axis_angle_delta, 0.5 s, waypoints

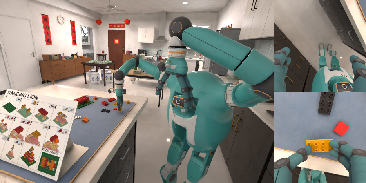R 347 -390 63, -1 -1 -100, -56 -83 1, 37, tips 0 -26 146, 12 28 147, -12 28 147. L 415 147 322, 0 0 -100, 0 -100 0, 126, tips 0 75 145, 12 -74 147, -12 -74 147. Base. Camera 812 478 502, -56 -77 -31, -82 57 4

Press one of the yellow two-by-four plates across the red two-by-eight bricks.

right position: 2.8 -11.5 2.0; rotation: 0.01 0.02 1.00 31.7; gripper: 2.2; thumb: 0.0 2.0 -0.7; index: 0.0 -1.5 -0.4; middle: 0.0 -1.5 -0.4
left position: 0.0 0.0 0.0
